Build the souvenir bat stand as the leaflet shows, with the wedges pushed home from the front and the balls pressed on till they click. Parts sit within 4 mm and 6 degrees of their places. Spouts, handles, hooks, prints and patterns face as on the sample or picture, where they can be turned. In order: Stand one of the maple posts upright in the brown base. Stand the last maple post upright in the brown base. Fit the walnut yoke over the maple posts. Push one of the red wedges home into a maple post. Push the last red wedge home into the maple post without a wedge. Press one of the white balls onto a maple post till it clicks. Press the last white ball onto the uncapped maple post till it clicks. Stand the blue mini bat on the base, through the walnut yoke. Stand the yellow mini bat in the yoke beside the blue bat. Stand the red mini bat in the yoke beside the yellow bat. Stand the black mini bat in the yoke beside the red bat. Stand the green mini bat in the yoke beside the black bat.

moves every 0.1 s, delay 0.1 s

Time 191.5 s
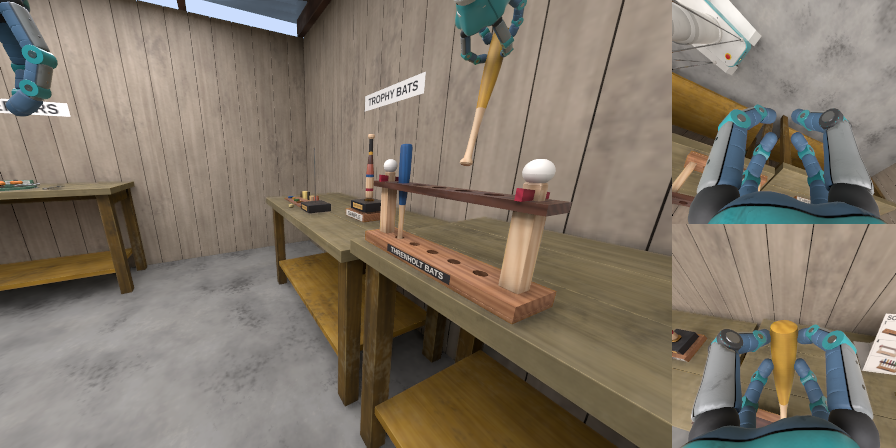C515 R571447387574533558526566430038t500474623i526500623m500525623r475500623e578440304 L423486310500600503402501479027t500520623i521500623m500479623r479500623e377448254 E488515

R445508510509500489500i490502496m496483492r514502494e443506505
R457506507507500492500i490503496m496483492r514502494e452508503
R472503504504500495500t499508498i490503497m496483493r514502494e468507500
R487500501502500498500i490503497m496483493r514502494
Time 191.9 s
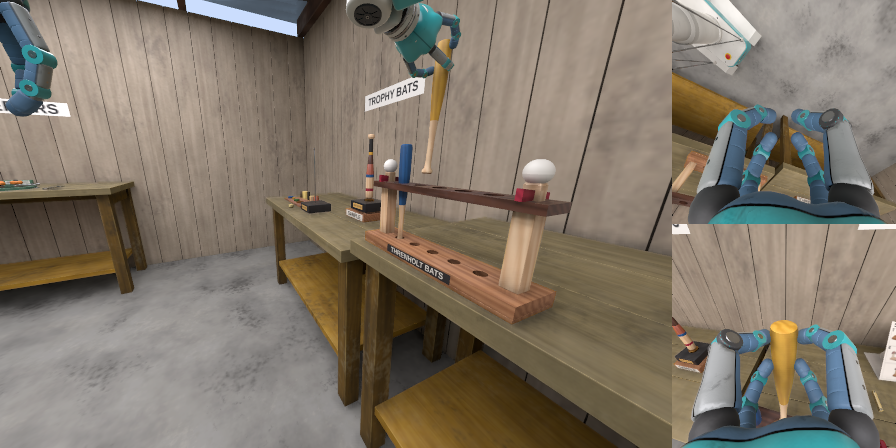C515 R550450391577515562536570438038t500474623i526500622m500525623r475500623e558443306 L423486310500600503402501479027t500520623i521500623m500479623r479500623e377448254 E488515

Ri490503497m496483493r514503494
Ri490503497m496483493r514503494
R501499499500499500500i490503497m496483493r515503494
Ri490503497m495483493r515503494
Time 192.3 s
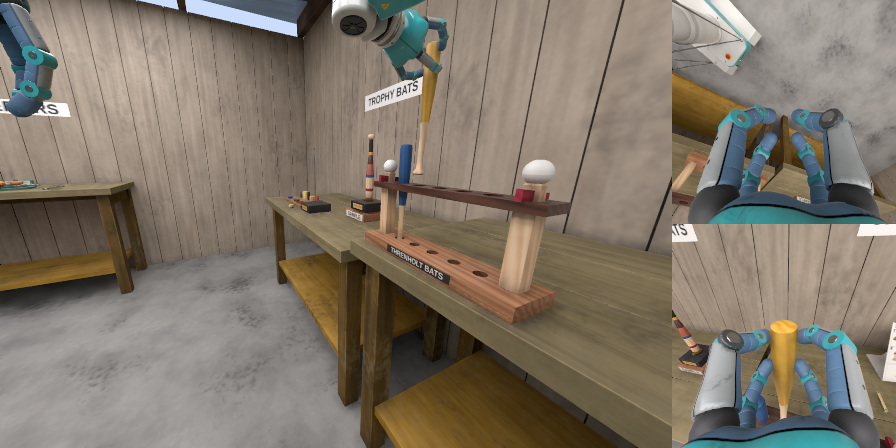C515 R548451392577514562536570439038t500474623i527500623m500525623r475500623e557444306 L423486310500600503402501479027t500520623i521500623m500479623r479500623e377448254 E488515

Ri490503497m495483493r515503494
R500498499i490503497m495483493r514503494
Ri490503497m495483493r514503494
R500501499500500499500i490503497m495483493r515503494
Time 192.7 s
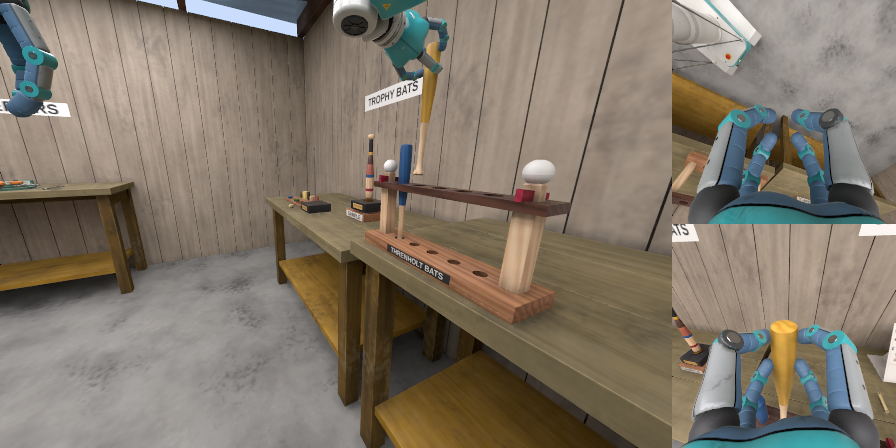C515 R548451392577514562537570439038t500474623i527500623m500525623r475500623e557444306 L423486310500600503402501479027t500520623i521500623m500479623r479500623e377448254 E488515

R500505499501500498500i490503497m495483493r515503494
R499513499501500497500t499508497i490503497m495483493r515503494
R499525499t499508497i490503497m495483493r514503494
R499534499500500498500t499508497i490503497m495483493r514503494e499511504
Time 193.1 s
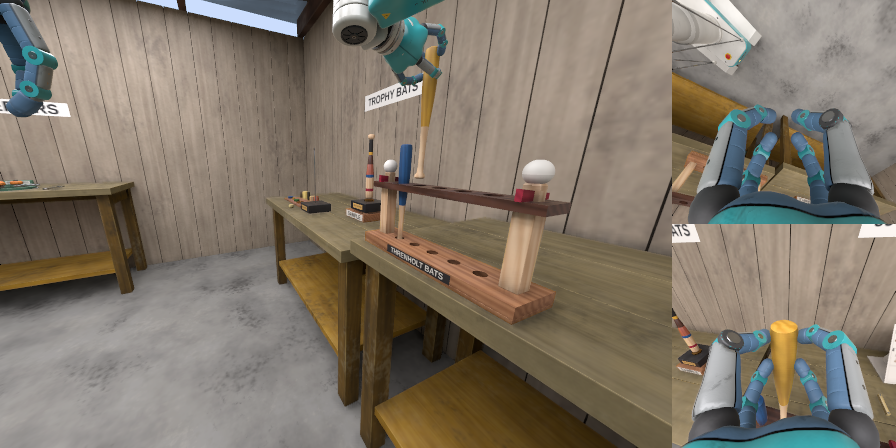C515 R547454392577511562539570440038t500474623i527500623m500525623r475500623e557445307 L423486310500600503402501479027t500520623i521500623m500479623r479500623e377448254 E488515

R500537498i490503497m495483493r515503494e498512505
R501538498i490503497m495483493r515503494e499515506
R501539498i490503497m495483493r515503494
R501539498i490503497m495483493r514503494
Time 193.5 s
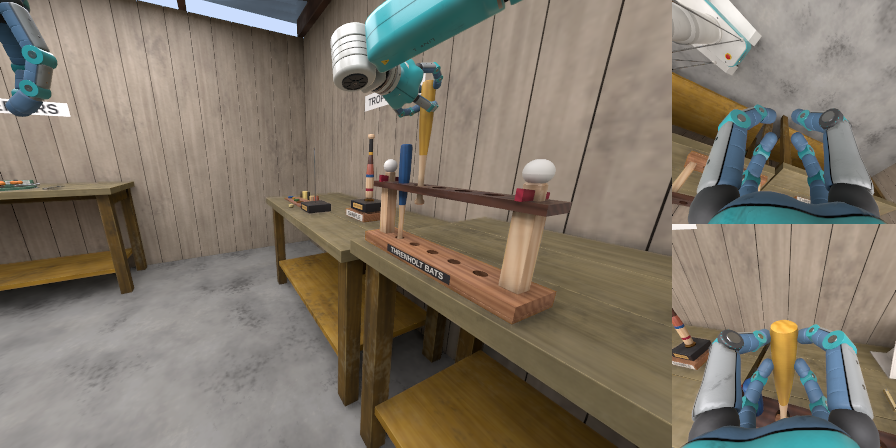C515 R547470392577510562540569440038t500474623i527500623m500525623r475500623e558450309 L423486310500600503402501479027t500520623i521500623m500479623r479500623e377448254 E488515

R501538499i490503497m495483493r514503494
R501533499500501500500i490503497m495483493r515503494
R500524499i490503497m495483493r515503494
R500513499i490503497m495483493r515503494
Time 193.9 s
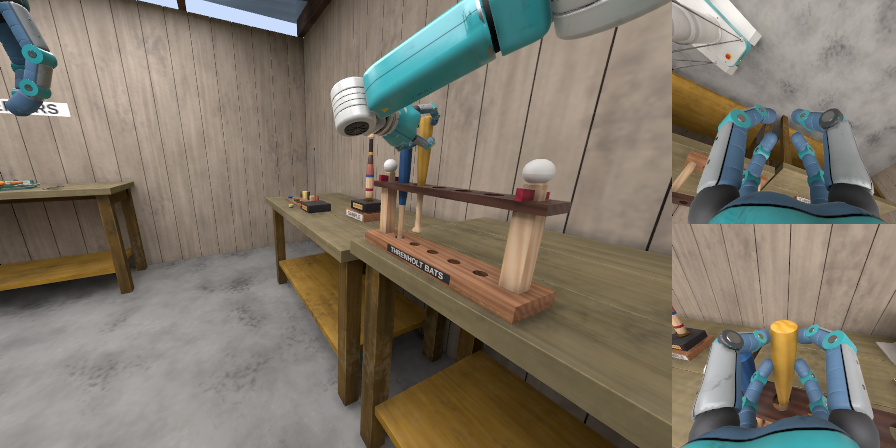C515 R548489391578510562540569439038t500474623i527500623m500525623r475500623e556461311 L423486310500600503402501479027t500520623i521500623m500479623r479500623e377448254 E488515

R500504498i490503497m495483493r514503494
R500500498i490503497m495483493r514503494
Ri490503497m495483493r515503494
Ri490503497m495483493r515503494
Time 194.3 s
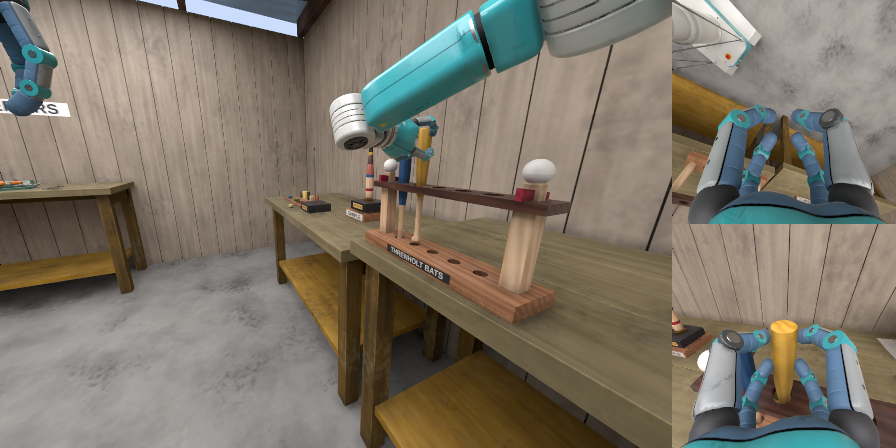C515 R547492391578510562540569439038t500474623i527500623m500525623r475500623e556462311 L423486310500600503402501479027t500520623i521500623m500479623r479500623e377448254 E488515

R500499499i490503497m495483493r515503494
R500501500501500500500i490503497m495483493r515503494
R499503500i490503497m495483493r514503494
R499504500i490503497m495483493r514503494
R500504499i490503497m495484493r515503494
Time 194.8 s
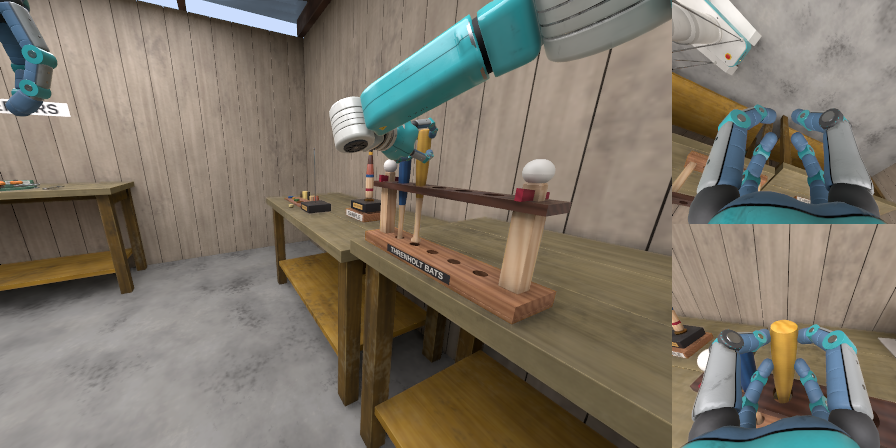C515 R547493391578509562540569440038t500474623i527500623m500525623r475500623e556463311 L423486310500600503402501479027t500520623i521500623m500479623r479500623e377448254 E488515

R501504499i490503497m495484493r515503494
R501504499i490503497m495483493r515503494
R500504499i490504497m495483493r515503494
R500503499i490504497m495484493r515503494
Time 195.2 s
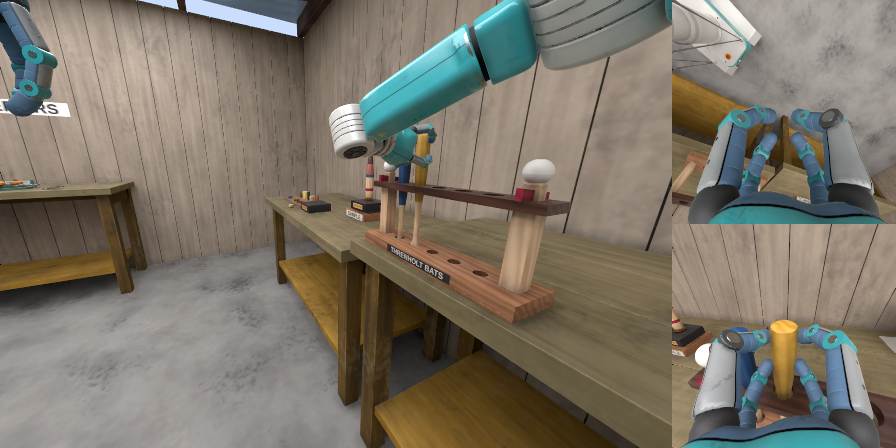C515 R547495392578509562540569440038t500474623i527500623m500525623r475500623e555464311 L423486310500600503402501479027t500520623i521500623m500479623r479500623e377448254 E488515

R500503499i490504497m495484493r514503494
R500504499i490504497m495484493r515503494
R500504499i490504497m495483493r515504494
R500504499i490504497m495483493r515504494
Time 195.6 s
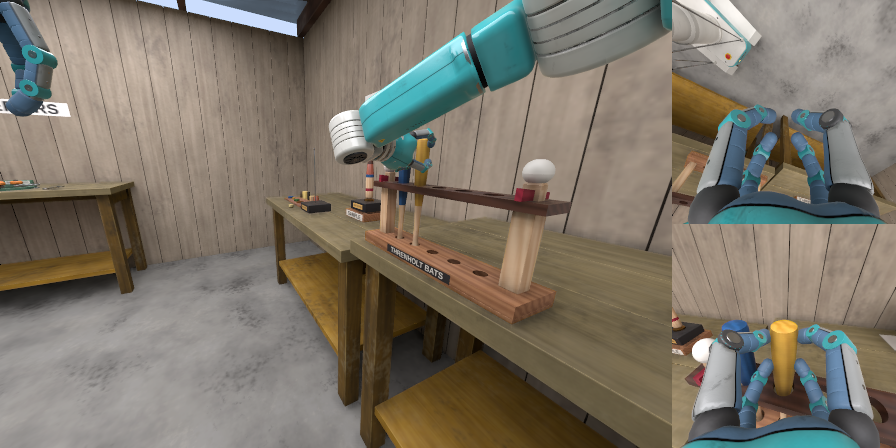C515 R547498392578509562540569440038t500474623i527500623m500525623r475500623e555466312 L423486310500600503402501479027t500520623i521500623m500479623r479500623e377448254 E488515

R500503499i490504497m495484493r515504494
Ri490504497m495484493r514504494
Rt499507497i490504496m495484493r514504494
Rt499507497i490504496m495484493r514504494
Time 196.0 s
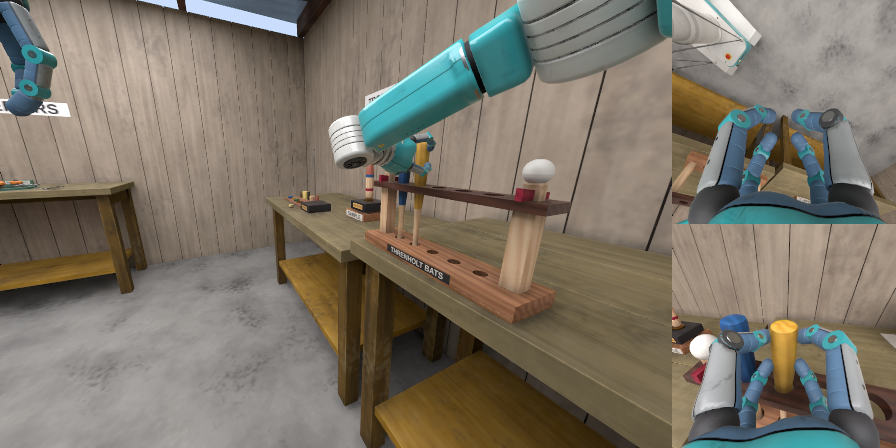C515 R547499392578509562540569440038t500474623i527500623m500525623r475500623e555467312 L423486310500600503402501479027t500520623i521500623m500479623r479500623e377448254 E488515

Ri491503497m497484494r513503495
Rt500503499i496502499m498492497r506502498
Rt500500501i500500501m500501500r499500500
Rt500498500i502500500m500502500r498500500
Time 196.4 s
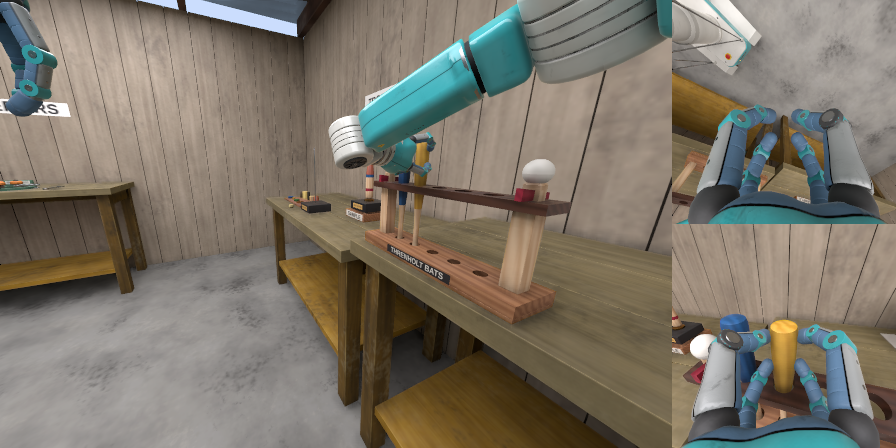C515 R547499392578509562540569440039t500473623i527500623m500525623r474500623e555467312 L423486310500600503402501479027t500520623i521500623m500479623r479500623e377448254 E488515

Rt500498500i503500500m500503500r497500500
Rt500497499i504500499m500504500r496500500
Rt500495500i505500500m500507500r493500500
Rt500496500
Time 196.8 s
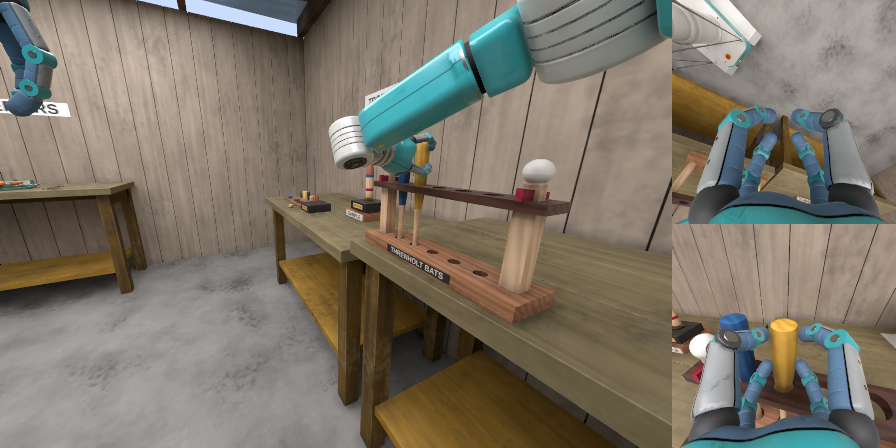C515 R547499392578509562540569440044t500470623i530500623m500528623r472500623e555467312 L423486310500600503402501479027t500520623i521500623m500479623r479500623e377448254 E488515

Rr496500500
Ri501500500
hold
hold
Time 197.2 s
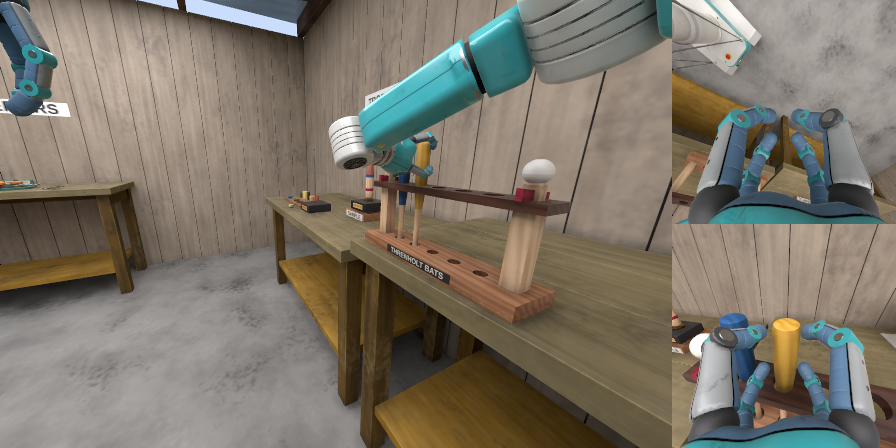C515 R547499392578509562540569440054t500467623i533500623m500533623r466500623e555467312 L423486310500600503402501479027t500520623i521500623m500479623r479500623e377448254 E488515

hold
hold
hold
R501498498
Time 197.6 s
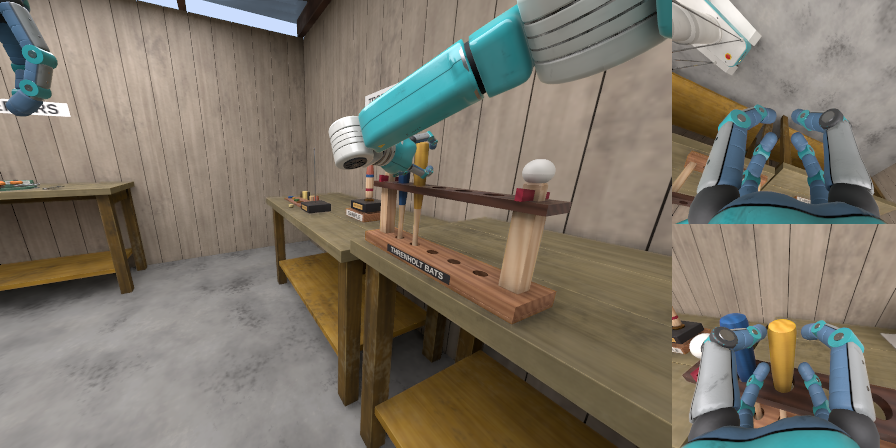C515 R547499392578509562540569440054t500467623i533500623m500534623r466500623e555467312 L423486310500600503402501479027t500520623i521500623m500479623r479500623e377448254 E488515

hold
R500498499
hold
hold
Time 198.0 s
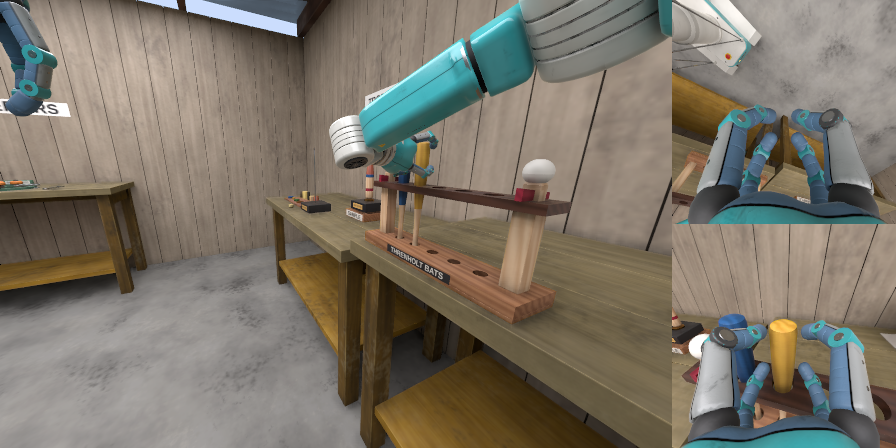C515 R547499391578509562540569440054t500467623i534500623m500534623r466500623e555467312 L423486310500600503402501479027t500520623i521500623m500479623r479500623e377448254 E488515

hold
hold
hold
R499489497
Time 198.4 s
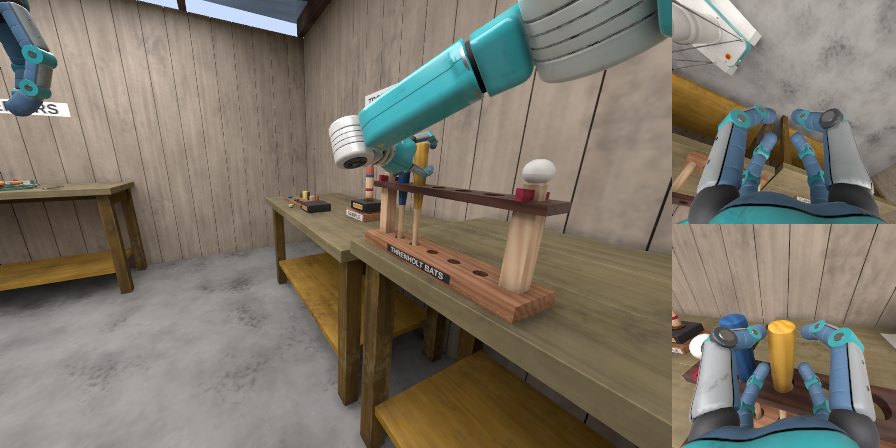C515 R547499391578509562540569440054t500467623i534500623m500534623r466500623e555467312 L423486310500600503402501479027t500520623i521500623m500479623r479500623e377448254 E488515

R497478495500500501500e500481497
R498462492499500502500e503468495
R502451488497500504500e513460493
R519456482491500509500
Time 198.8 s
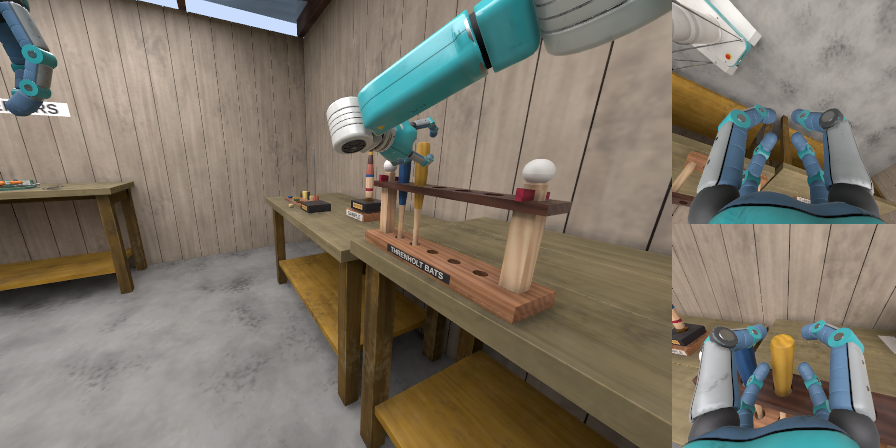C515 R546490390578511562539569439054t500467623i534500623m500534623r466500623e555459310 L423486310500600503402501479027t500520623i521500623m500479623r479500623e377448254 E488515

R536469477485500514500
R547488474482499517500
R549505473482499517500
R550514473482499517500
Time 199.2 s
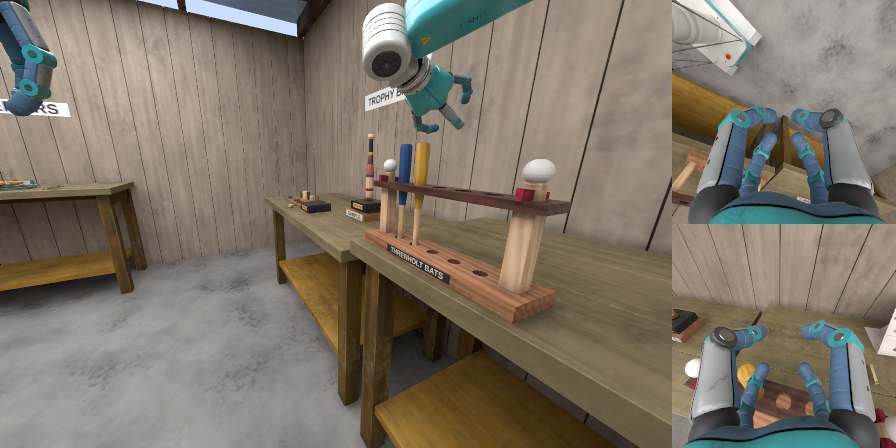C515 R559478381573537558527563427054t500466623i534500623m500534623r466500623e576443306 L423486310500600503402501479027t500520623i521500623m500479623r479500623e377448254 E488515

R550517474483499517500
R550519474484499516500
R549520474484498516500
R548520475484498516500
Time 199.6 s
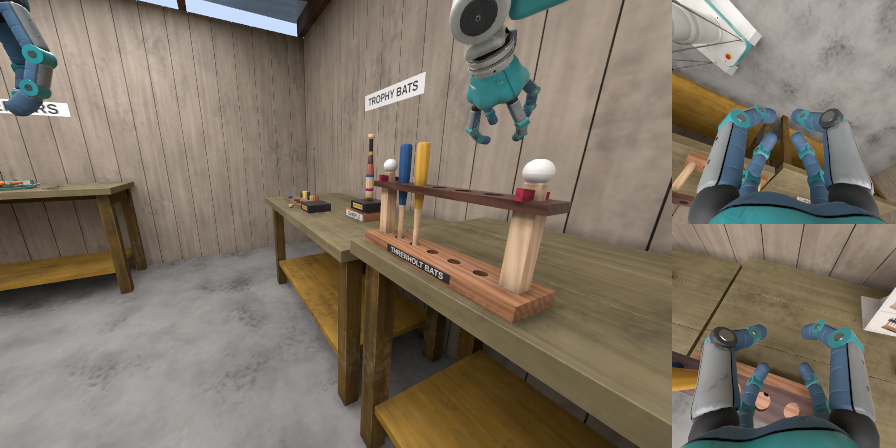C515 R581487369558567546515547413054t500466623i534500623m500534623r466500623e604442296 L423486310500600503402501479027t500520623i521500623m500479623r479500623e377448254 E488515

R546519476485499515500
R534514482489499511500
R522508488494499507500
R510503494497500504500
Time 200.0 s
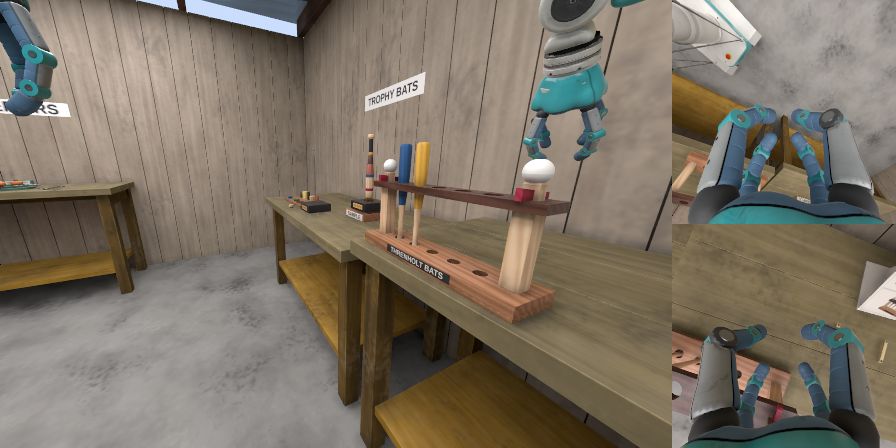C515 R599496359541586531509530405054t500466623i534500623m500534623r466500623e621446285 L423486310500600503402501479027t500520623i521500623m500479623r479500623e376448254 E488515

hold
hold
hold
hold
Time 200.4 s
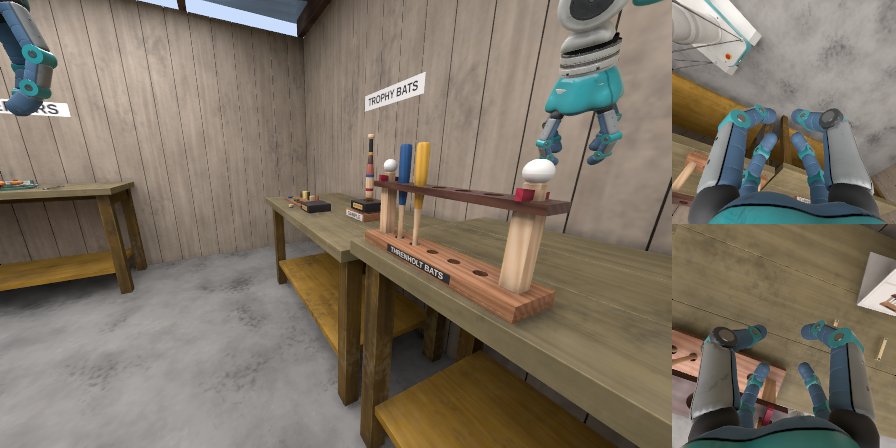C515 R602497358537588528508527404054t500466623i534500623m500534623r466500623e623447283 L423486310500600503402501479027t500520623i521500623m500479623r479500623e377448254 E488515

R501498499 B504500501
B515500503
B530500506
B539500509
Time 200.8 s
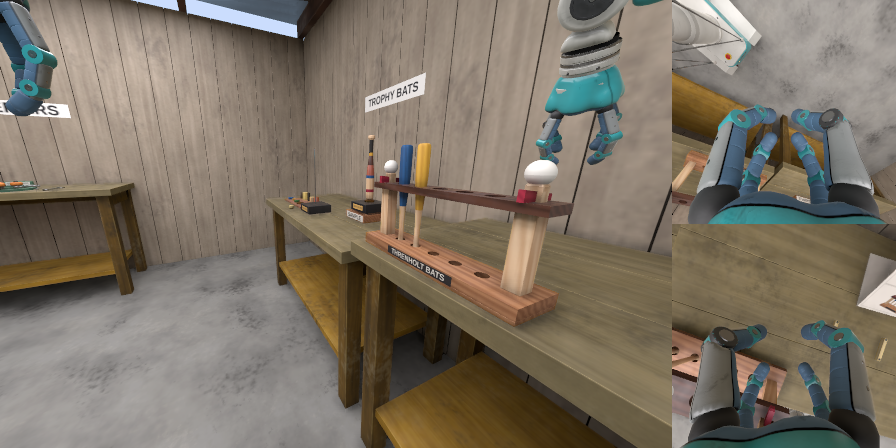C515 R602496358538588529508528404054t500466623i534500623m500534623r466500623e623447284 L423485310500600503402501479027t500520623i521500623m500479623r479500623e376448255 E488515

B540500509
R500499499 B532500507
B517501502
B505501492
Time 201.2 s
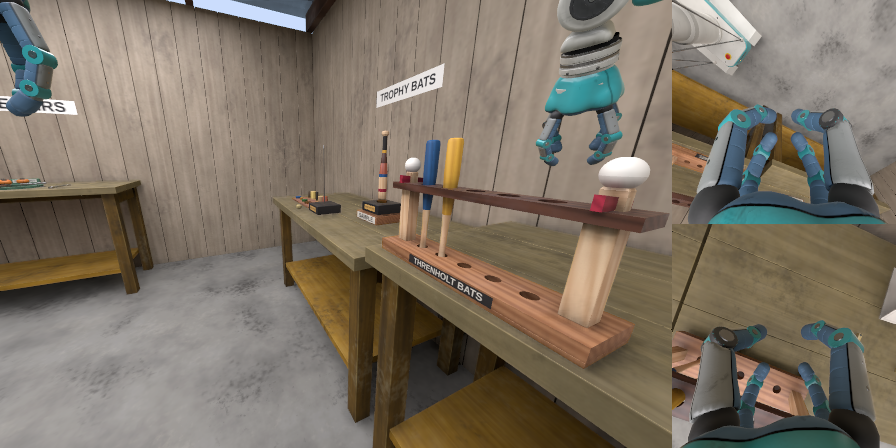C515 R602497358538588528508527404054t500466623i534500623m500534623r466500623e623447282 L423486310500600502402501479027t500520623i521500623m500479623r479500623e377448253 E488515

B501501480
R501499499 B500501465
B500500451
L501499501 B500499441
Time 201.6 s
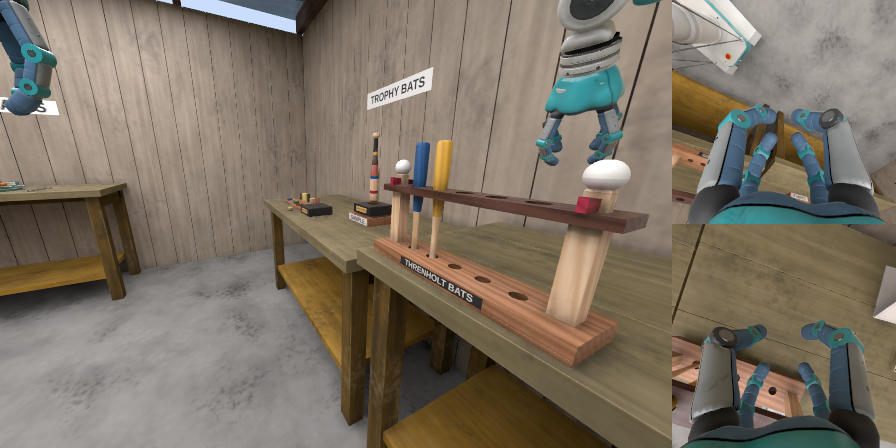C515 R602497358538588528508527404054t500466623i534500623m500534623r466500623e623447283 L423486310500600503402501479027t500520623i521500623m500479623r479500623e377448254 E488515

R501499499 B500497435
R501499499 L501499500 B500494432
B500492431
B500490435
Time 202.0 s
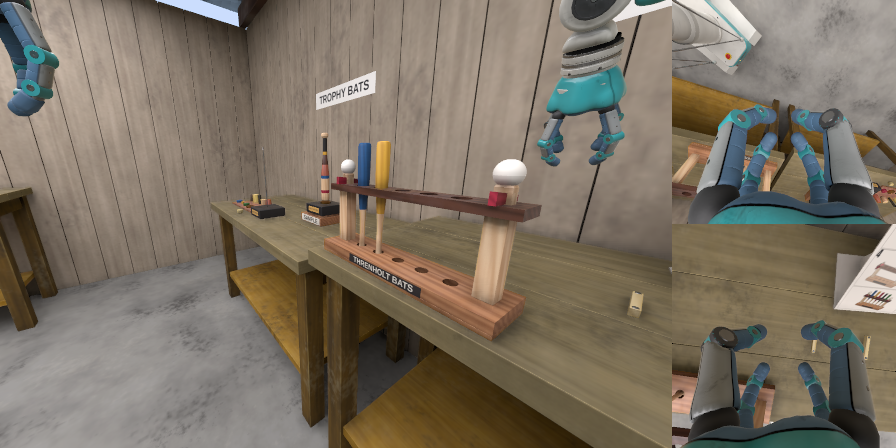C515 R602497357538588528508527404054t500466623i534500623m500534623r466500623e623447282 L423486310500600503402501479027t500520623i521500623m500479623r479500623e377448255 E488515

B500487442
B501485450
B502483461
R500499501 B502481477
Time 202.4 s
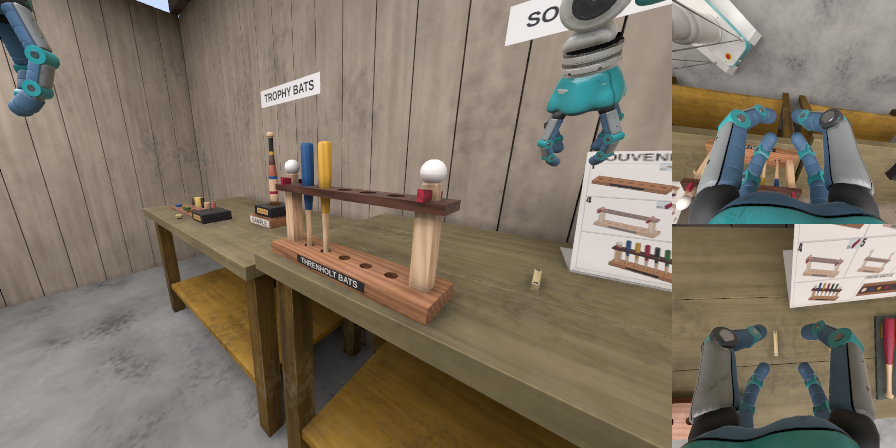C515 R602497357538588528508528404054t500466623i534500623m500534623r466500623e624447281 L423486310500600503402501479027t500520623i521500623m500479623r479500623e377448256 E488515

L499499499
R498497499 L498498497
hold
hold
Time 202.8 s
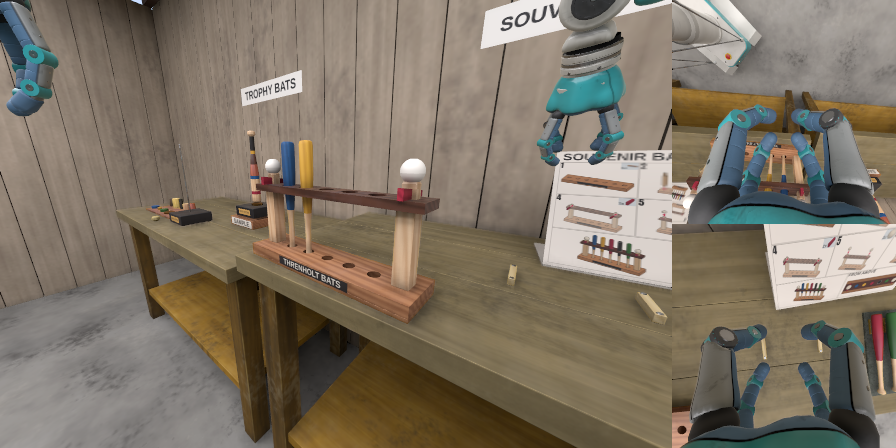C515 R602497358538588528508527404054t500466623i534500623m500534623r466500623e623447282 L423486310500600503402501479027t500520623i521500623m500479623r479500623e377448254 E488515

hold
hold
hold
hold
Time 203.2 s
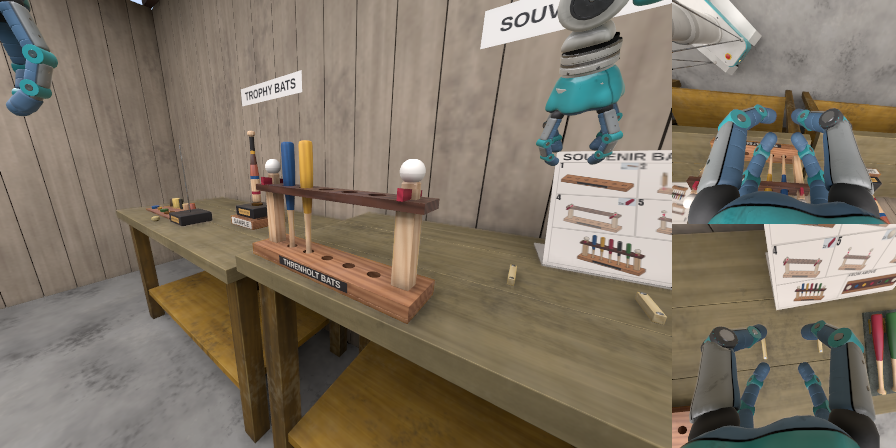C515 R602497358538588528508527404054t500466623i534500623m500534623r466500623e623447283 L423486310500600503402501479027t500520623i521500623m500479623r479500623e377448254 E488515

hold
R509502499499500501500t500497500i503500500m500503500r497500500 B500500500
R520505498498500503500
R536511496496499505500m500502500r498500500
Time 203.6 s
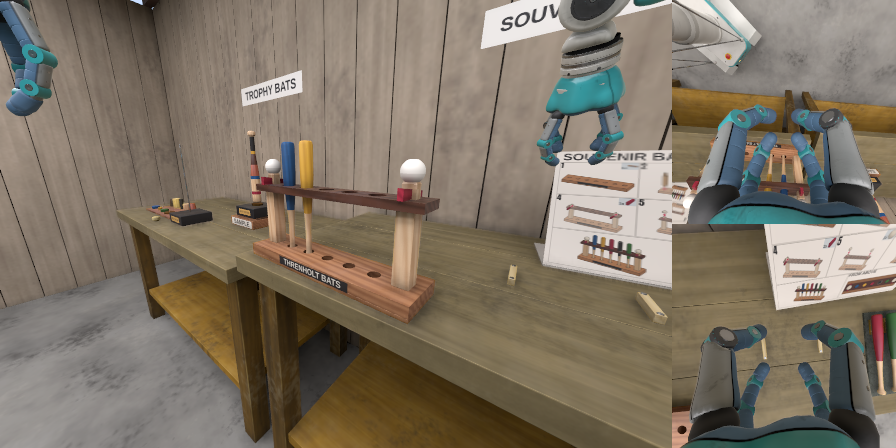C515 R603497358537589528508527404055t500466623i534500623m500534623r466500623e624447282 L423486310500600503402501479027t500520623i521500623m500479623r479500623e377448254 E488515

R548516497495499506500
R554518497494499506500
R557518497494499507500
R557518496494499507500
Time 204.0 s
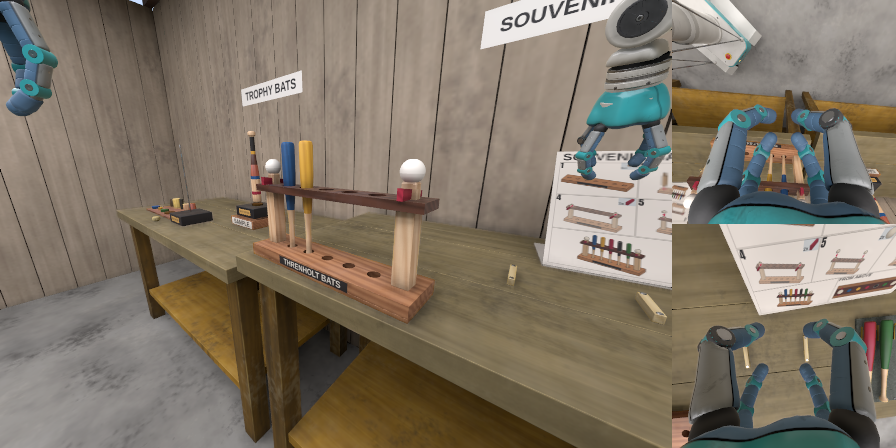C515 R625505356528594520507518402059t500464623i536500623m500536623r464500623e631452275 L423486310500600503402501479027t500520623i521500623m500479623r479500623e377448254 E488515

R556518495494498507500
R556519491493498507500
R555520486493499508500
R550521479493499508500
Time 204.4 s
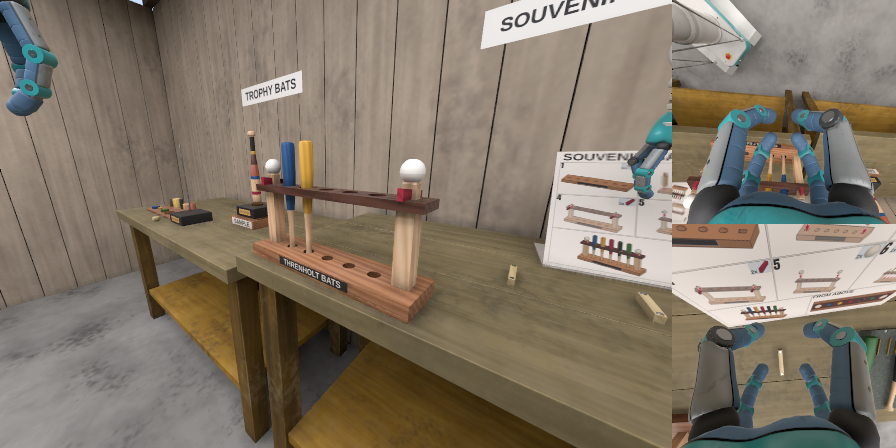C515 R647513353518598511507510401059t500464623i536500623m500536623r464500623e632455275 L423486310500600503402501479027t500520623i521500623m500479623r479500623e377448254 E488515

R545521471492498509500
R535519461492498509500
R524518452493498508500
R512516445493498508500
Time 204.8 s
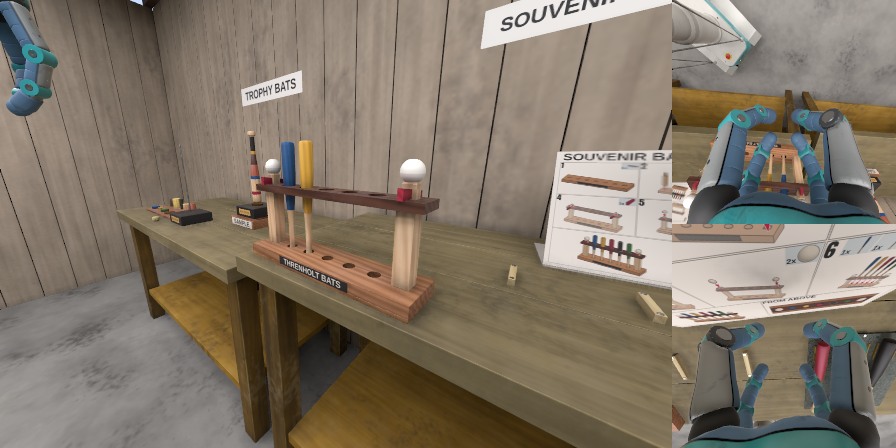C515 R666523340504600499508499400059t500464623i536500623m500536623r464500623e634461275 L423486310500600503402501479027t500520623i521500623m500479623r479500623e377448254 E488515

R504515443493499508500
R500519448494499507500
R500524456495499506500
R500525474
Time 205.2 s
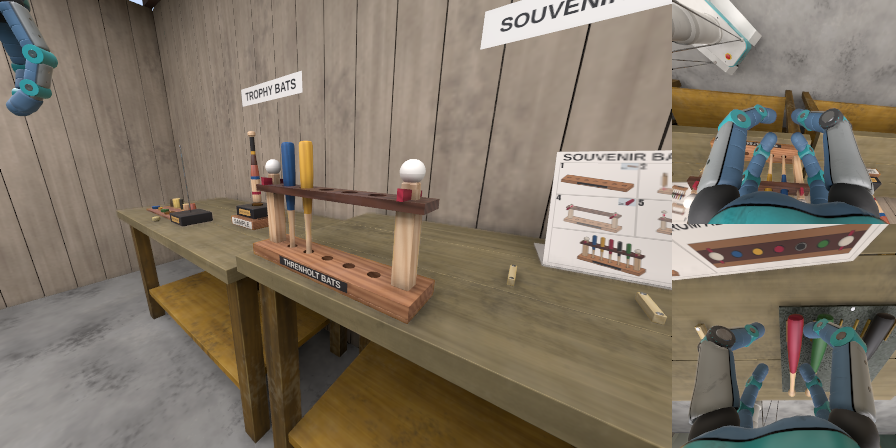C515 R668531317492599490511490401059t500464623i536500623m500536623r464500623e640459260 L423486310500600503402501479027t500520623i521500623m500479623r479500623e377448254 E488515

R500521491
R500512499
hold
hold
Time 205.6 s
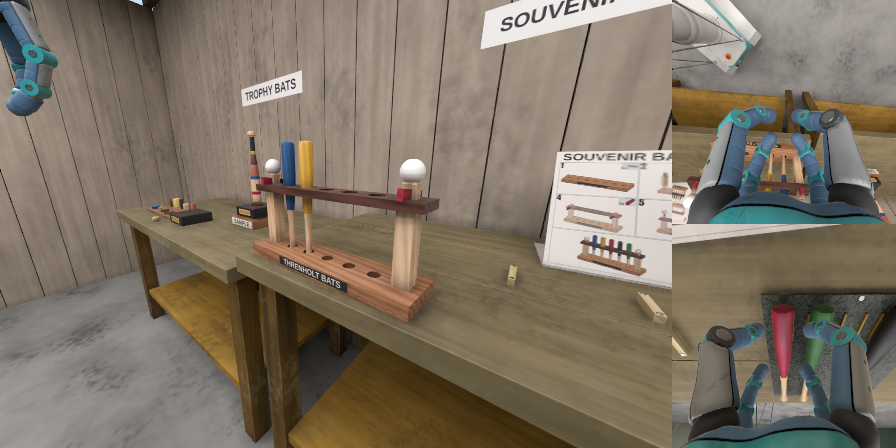C515 R668540310490599487512488401059t500464623i536500623m500536623r464500623e641460258 L423486310500600503402501479027t500520623i521500623m500479623r479500623e377448254 E488515

hold
R499504500
R498510500499499501500
R498517499
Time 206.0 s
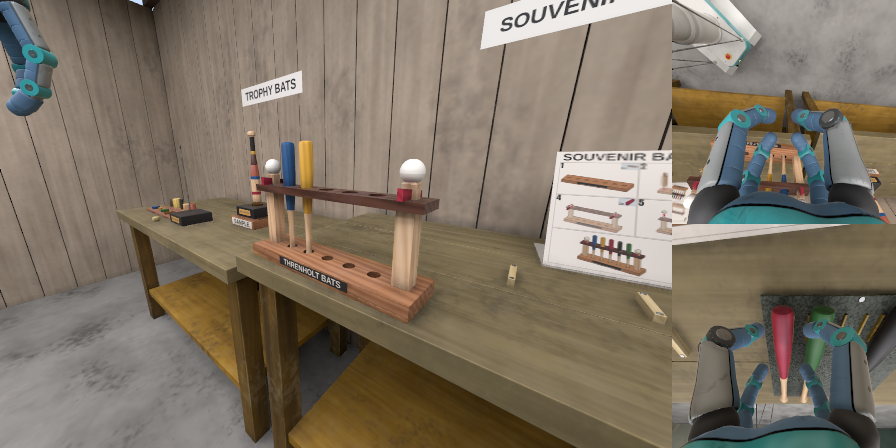C515 R668542310489599487512488401059t500464623i536500623m500536623r464500623e641461259 L423486310500600503402501479027t500520623i521500623m500479623r479500623e377448254 E488515

R499521499e497505511
R499518499e498505510
R499511501
hold
